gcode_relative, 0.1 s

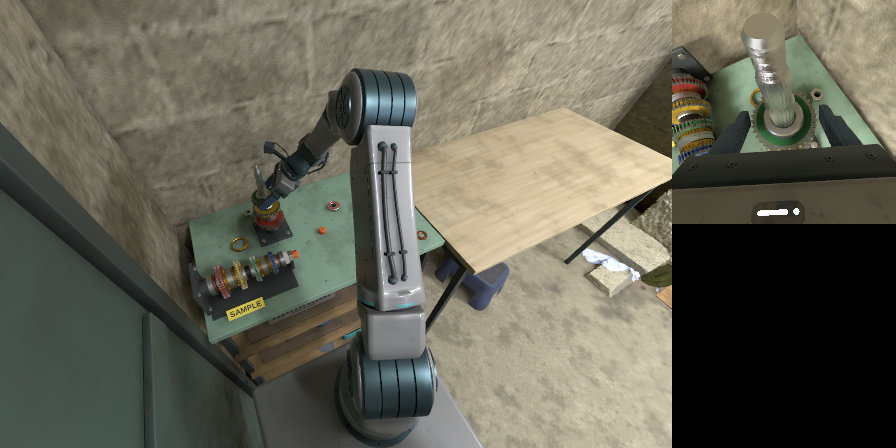R 647 53 165, 27 66 -70, 92 -39 0, 83. Camera -6 117 747, 60 -28 -75, -42 -91 0

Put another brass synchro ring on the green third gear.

G91 G1 X-1.3 Y-3.6 Z0.1
